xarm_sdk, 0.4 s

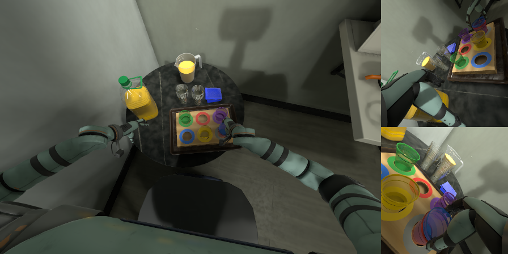R 478 -108 512, 0 0 -100, 97 26 0, 63, tips 12 2 105, 17 78 106, 3 78 105. L 378 301 602, 0 0 -100, -90 44 0, 81, tips 13 10 103, 18 -89 104, 3 -89 105. Base. Head 9 50. Camera 238 12 1158, 33 9 -94, 14 -99 -5
right.set_servo_cartesian([478.2, -107.9, 512.2, -179.8, 0.2, 104.9])
right.set_gripper_position(666)
right.move_thumb(12.4, 2.4, 105.4)
right.move_index(17.5, 78.0, 105.9)
right.move_middle(3.3, 78.3, 105.5)
left.set_servo_cartesian([377.7, 300.7, 602.1, -180.0, 0.0, -116.0])
left.set_gripper_position(850)
left.move_thumb(12.7, 10.3, 103.3)
left.move_index(17.8, -89.0, 104.3)
left.move_middle(3.4, -89.5, 105.3)
base.move(0.0, 0.0, 0.0)
head.move(8.6, 50.1)

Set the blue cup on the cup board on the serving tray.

right.set_servo_cartesian([478.7, -107.9, 560.7, -179.8, 0.2, 104.9])
right.set_gripper_position(492)
right.move_thumb(12.7, 9.7, 105.7)
right.move_index(17.5, 71.5, 105.9)
right.move_middle(3.4, 75.6, 105.5)
left.set_servo_cartesian([377.7, 300.6, 602.1, -180.0, -0.1, -116.0])
base.move(0.0, 0.1, 0.0)
